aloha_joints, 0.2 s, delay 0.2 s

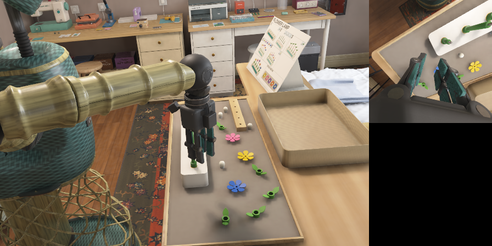R joints 148 59 40 117 115 81 -92, 615 -347 154, 0 1 -100, 69 72 0, 31. Torso joints 506. Base. Camera 616 -1110 673, -4 87 -49, 100 0 -9
[2.583, 1.025, 0.691, 2.044, 2.009, 1.414, -1.612, 0.28, 0.506, 0.000, 0.000, 0.000]

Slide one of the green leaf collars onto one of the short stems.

[2.584, 1.046, 0.619, 1.999, 1.969, 1.392, -1.378, 0.28, 0.506, 0.000, 0.000, 0.000]
